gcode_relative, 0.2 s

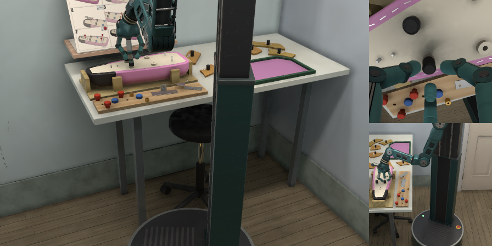R 255 -380 930, -4 -2 -100, -91 41 3, 31, tips 0 -24 152, 21 12 152, -21 12 152. Base. Camera 8 1238 1549, 2 -87 -49, -100 -2 1

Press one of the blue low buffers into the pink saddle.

G91 G1 X-6.7 Y20.7 Z5.3 A0.2 B-0.5 C-4.7 S31.8
